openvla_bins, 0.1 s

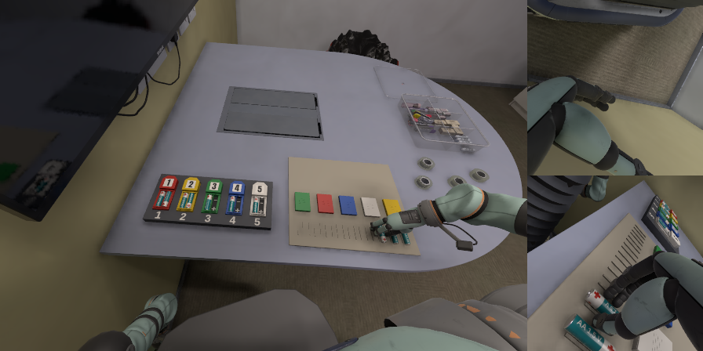R 336 163 588, -10 57 81, -99 -11 -4, 19, tips 13 23 105, 17 55 106, 3 55 105. L -343 598 608, -35 78 -52, -16 -59 -79, 81, tips 13 10 103, 18 -89 104, 3 -90 105. Base. Head -17 46. Camera 1327, 5 -58 -81

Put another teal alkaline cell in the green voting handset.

128 128 128 128 128 128 44 128 131 128 128 125 128 128 125 128 128 128 128 128 128 128 255 128 128 128 128 128 128 128 128 128 128 128 128 128 128
